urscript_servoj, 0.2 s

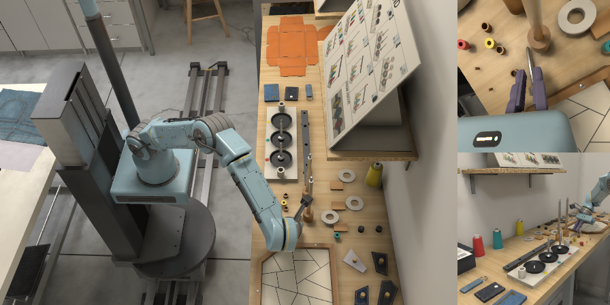R joints 29 50 -25 70 19 108 14, 575 -310 39, 24 59 -77, 93 -38 0, 12. Torso joints 405. Base. Camera 535 -960 1169, -13 63 -77, 99 8 -10
servoj([0.5128, 0.8813, -0.4388, 1.2285, 0.3401, 1.8790, 0.2389])
rq_move(212)
set_torso([0.405])
set_base([0.000, 0.000, 0.0000])

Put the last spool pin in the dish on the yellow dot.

servoj([0.5122, 0.8983, -0.4356, 1.2424, 0.3600, 1.8466, 0.2248])
